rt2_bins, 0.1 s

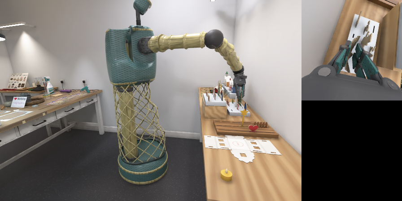R 689 -598 107, -30 -48 -82, -85 53 0, 16. Base. Camera -343 -1543 434, 28 92 -27, 95 -31 -5

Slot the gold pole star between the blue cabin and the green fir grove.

0 125 125 144 128 128 131 219 128 128 128
